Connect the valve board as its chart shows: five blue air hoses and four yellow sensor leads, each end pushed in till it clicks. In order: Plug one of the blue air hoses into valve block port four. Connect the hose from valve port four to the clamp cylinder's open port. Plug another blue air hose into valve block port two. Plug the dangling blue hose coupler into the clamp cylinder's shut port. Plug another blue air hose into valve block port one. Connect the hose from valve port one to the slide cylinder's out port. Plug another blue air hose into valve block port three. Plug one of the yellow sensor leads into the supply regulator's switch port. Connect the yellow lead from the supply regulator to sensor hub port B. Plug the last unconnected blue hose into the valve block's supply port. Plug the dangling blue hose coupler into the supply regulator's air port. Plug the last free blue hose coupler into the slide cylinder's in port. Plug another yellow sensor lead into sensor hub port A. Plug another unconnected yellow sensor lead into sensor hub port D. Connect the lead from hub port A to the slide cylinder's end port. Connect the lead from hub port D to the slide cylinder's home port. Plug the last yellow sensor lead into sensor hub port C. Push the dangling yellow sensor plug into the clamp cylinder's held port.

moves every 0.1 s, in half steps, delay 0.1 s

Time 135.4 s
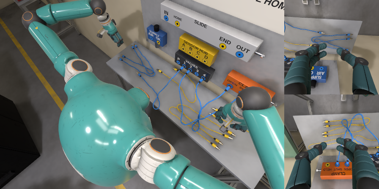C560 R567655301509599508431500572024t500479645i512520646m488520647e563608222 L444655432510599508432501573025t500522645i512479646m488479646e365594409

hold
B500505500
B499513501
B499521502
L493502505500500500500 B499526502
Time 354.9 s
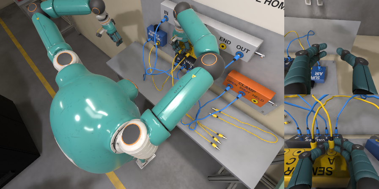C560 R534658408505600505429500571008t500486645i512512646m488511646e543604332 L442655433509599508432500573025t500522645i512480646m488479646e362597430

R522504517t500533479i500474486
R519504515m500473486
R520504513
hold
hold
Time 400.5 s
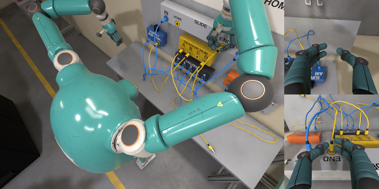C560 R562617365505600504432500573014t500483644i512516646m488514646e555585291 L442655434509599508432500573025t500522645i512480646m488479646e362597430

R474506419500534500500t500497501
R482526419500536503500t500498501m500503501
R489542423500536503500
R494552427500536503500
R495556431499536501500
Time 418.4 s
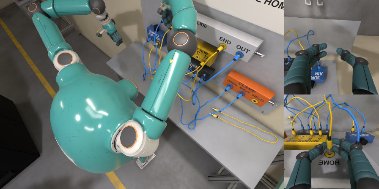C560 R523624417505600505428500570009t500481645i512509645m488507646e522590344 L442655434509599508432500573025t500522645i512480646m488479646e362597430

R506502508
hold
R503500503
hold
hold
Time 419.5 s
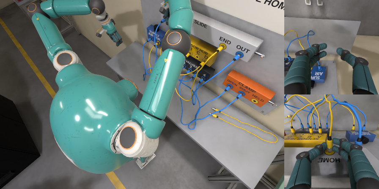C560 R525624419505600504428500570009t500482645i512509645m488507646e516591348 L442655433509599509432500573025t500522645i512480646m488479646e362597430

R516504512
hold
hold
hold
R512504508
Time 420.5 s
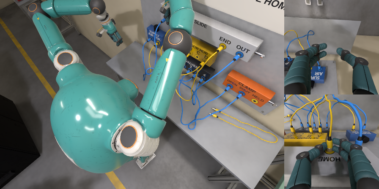C560 R525624419505600505428500570009t500482645i512509645m488507646e519591346 L442655434509599508432500573025t500522645i512480646m488479646e362597430

hold
R499500499t500518492i500487494m500486493
R497498497t500501500i500499500m500499500
R488484489t500499500i500501500m500501500e505482488
R478468474500502500500t500498500i500503500m500502500e520472475
R478454447501504499500t500497500i500504500m500503500e546466455
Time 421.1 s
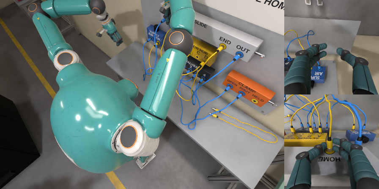C560 R524622418505600505429500570011t500480645i512509646m488508646e521588343 L442655434509599508432500573025t500522645i512480646m488479646e362597430

R487452426503506497500t500496500i500509500m500511500e565466437
R506470411503510497500t500498500i500508500m500511500e575466417
R522492401501514499500t500501500i500507501e576470407
R533506398500514497500e573484405
R536514398501514496500e568496405
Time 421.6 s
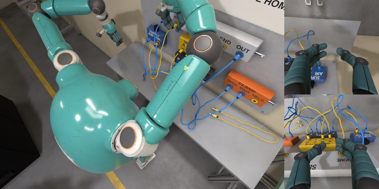C560 R523615399509599507434501575024t500477645i512518646m488518646e536580326 L442655434509599508432500573025t500522645i512480646m488479646e362597430

R539520400501514496500e561504407
R541520405501514496500e551506406
R544526405500514497500e544510407
R542522406501514496500e535510405
R542524406501514496500e528512404
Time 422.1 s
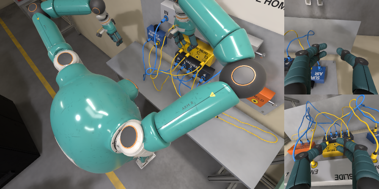C560 R534620369515599508445502584024t500479645i512520647m488520646e553581295 L442655434509599508432500573025t500522645i512480646m488479646e362597430

R545526406501514496500
R548532409498514496500
R551532414500514494500
R554538420501514496500
R557542422501514496500
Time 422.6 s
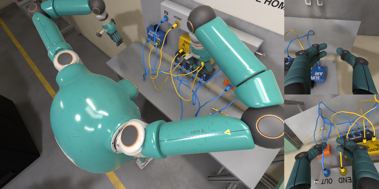C560 R547629345520598507457503590024t500479645i512520647m488520646e557587268 L442655434509599508432500573025t500522645i512480646m488479646e362597430

R563548428500514494500
R567554439500512494500e489522425
R571560446500514494500e490522437
R571560451500514494500e492526447
R573562456500514494500
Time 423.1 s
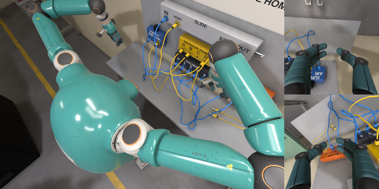C560 R565643327525597505469504595024t500479645i512520647m488520646e554595249 L442655434509599508432500573025t500522645i512480646m488479646e362597430

R575562460501514493500
R575566463501514493500
R576566464501514493500
R575566465500512494500
R573566464500512494500
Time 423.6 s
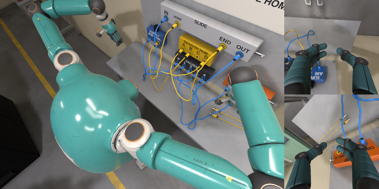C560 R583659317531595502481504598024t500479645i512520647m488520646e553599243 L442655434509599508432500573025t500522645i512480646m488479646e362597430

R576566464500514492500
R575564465500514492500
R575566465500514494500
R575566465500514494500
R573566467501514493500
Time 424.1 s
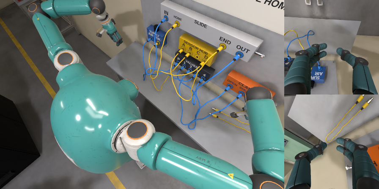C560 R604677307535593497494506600024t500479645i512520647m488520646e554605242 L442655434509599508432500573025t500522645i512480646m488479646e362597430

R573566467500514492500
R573568467498512493500e518526530
R574568470500512494500
R577568472500512494500
R572572474498510496500
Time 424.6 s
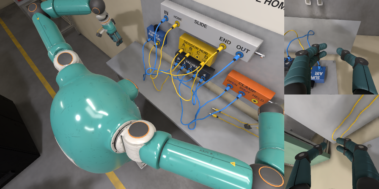C560 R624695297540591491507506600024t500479645i512520647m488520646e559612249 L442655434509599508432500573025t500522645i512480646m488479646e362597430

R566570481500506497500
R557564487
R541548494
R527534500500500497500
R514518502
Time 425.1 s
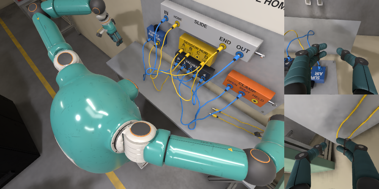C560 R641713292541591489512507599024t500479645i512520647m488520646e563627261 L442655434509599508432500573025t500522645i512480646m488479646e362597430

hold
hold
hold
R500502500
hold
R500502503
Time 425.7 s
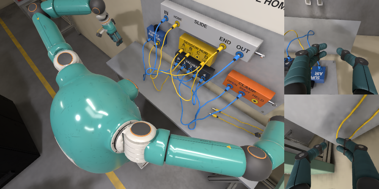C560 R643714292542590488512507599024t500479645i512520647m488520646e563628262 L442655434509599508431500573025t500522645i512480646m488479646e362597430

R505510513
R510522522
R510532522
R508532515
R503528506
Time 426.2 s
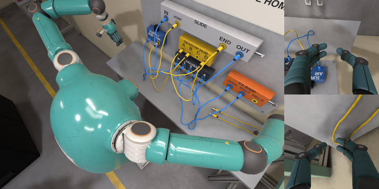C560 R644719296542590488512507599024t500479645i512520647m488520646e564632267 L442655434509599508431500573025t500522645i512480646m488479646e362597430

R500524500
R500514500
R499510499
Ri500503501
R497510497499500501500
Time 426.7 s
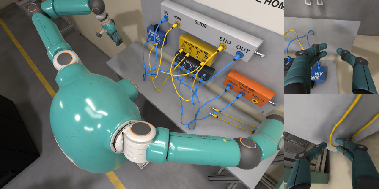C560 R645722297542590489512506599023t500479645i512518645m488520646e564636269 L442655434509599508431500573025t500522645i512480646m488479646e362597430

R498508493i500504502
R500506479499496501500i500504502
R503506464499492501500i500504502
R502506453497488500500i500502502
R498506449497486500500e495486463
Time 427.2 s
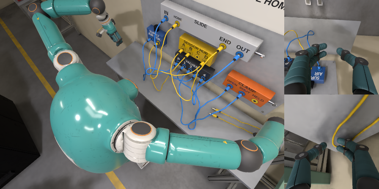C560 R645722293542590491509506599025t500479645i512522646m488520646e563634264 L442655434509599508431500573025t500522645i512480646m488479646e362597430

R490508445499486501500e494482459
R485508443499484501500i500499501
R477510442497482500500i500498500
R469508442497482500500i500497500
R458508440497480503500i500496500
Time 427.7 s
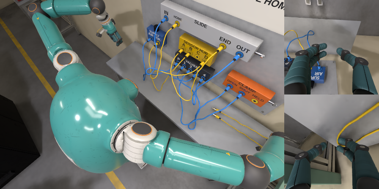C560 R642722280544590497494506600026t500479645i512524647m488520646e560628251 L442655434509599508432500573025t500522645i512480646m488479646e362597430

R451508441497480503500
R446508443499480501500i500497500
R442506447499478501500
R438506446499478501500
R437506448499480501500i500500501
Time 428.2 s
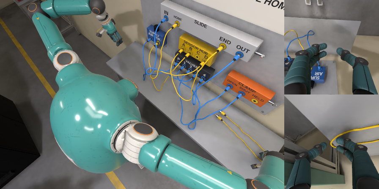C560 R628722266543590505476506597023t500479645i512519646m488520646e553619236 L442655434509599508432500573025t500522645i512480646m488479646e362597430

R440506450499480501500i500501501
R445504453499480501500
R448504456499482501500i500502501
R454504458499482501500i500503501
R463504461499484501500t500499501
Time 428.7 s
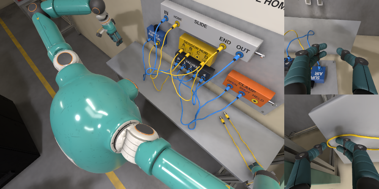C560 R614722255542590512459507591023t500479645i512518647m488520646e546612228 L442655434509599508432500573025t500522645i512480646m488479646e362597430

R468506460499486501500i500503501
R473506462499488501500t500498501i500503501
R477504463499490501500t500497500i500504501
R486504471
R495502482t500495500
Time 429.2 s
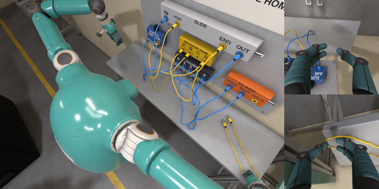C560 R608722249540590517450506586021t500481646i512519646m488520646e544609225 L442655434509599508431500573025t500522645i512480646m488479646e362597430

R498486496497498503500t500494500i500505501
R496468510497494503500t500493500
R497450530497484503500t500492501i500503501
R495446547495472506500t500492501i500499500
R487468564495466512500t500497500
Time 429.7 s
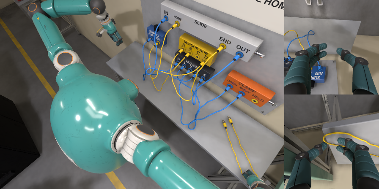C560 R606716252537591518443507582028t500476646i512523647m488520646e541604224 L442655434509599509432500573025t500522645i512480646m488479646e362597430

R485488567494464513500t500502500i500497499
R485498567492464512500t500504499
R483500569492466509500t500503500
R485500567492466509500t500502500
R483500569492464509500
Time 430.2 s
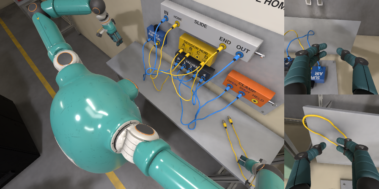C560 R602713270521595521419505558025t500478645i512521646m488520646e545608228 L442655434509599508432500573025t500522645i512480646m488479646e362597430

R485500567490466508500e524514527
R485500567490466508500
R485498567489466506500
R483500569489466506500
R483500569489466506500
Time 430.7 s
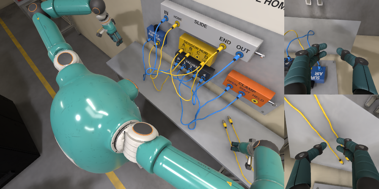C560 R598713289508598517404503529025t500478645i512521646m488520646e552613236 L442655434509599508432500573025t500522645i512480646m488479646e362597430

R483500569490466505500
R483500569489466503500
R483500566489468503500
R487500556493480502500
R489500542497490500500
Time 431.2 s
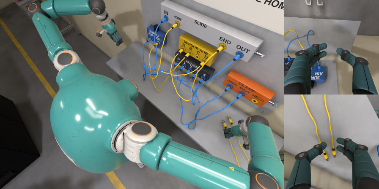C560 R594713305500600509400500500025t500478645i512521646m488520646e558618246 L442655434509599508431500573025t500522645i512480646m488479646e362597430

R493500523499496499500
R496500510
hold
hold
hold
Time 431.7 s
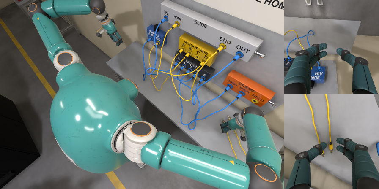C560 R592713311500600507400500495025t500478645i512520646m488520646e560619250 L442655434509599508432500573025t500522645i512480646m488479646e362597430

R509504514501498501500
R517506529503498503500
R522508539503498503500
R523508543503498503500
R525508544503498503500
